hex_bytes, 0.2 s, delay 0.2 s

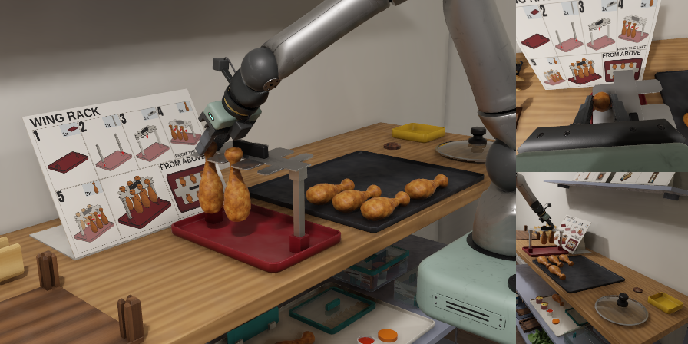R -105 317 1254, -49 73 47, 70 0 72, 33. Camera 514, -1 29 96, 100 3 0

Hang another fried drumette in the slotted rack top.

8018008008007F2800CA3
